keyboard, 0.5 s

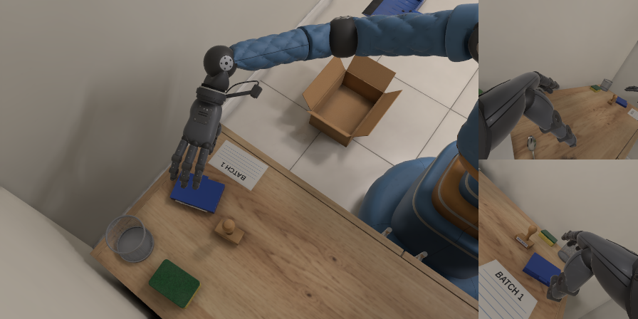R -101 893 396, -13 92 -38, -31 -40 -86, 96, tips 17 15 108, 32 128 110, 6 128 117, -20 127 108. L 440 772 -64, -58 59 56, 75 12 65, 96, tips 17 13 122, 29 -106 124, 6 -107 125, -18 -107 121. Camera 972, -2 91 41, 100 2 0

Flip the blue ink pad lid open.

R> a9 f60 s21 i10 l4 x1 index 0 0 1 middle 0 7 -2 ring -1 5 -3 L> a1
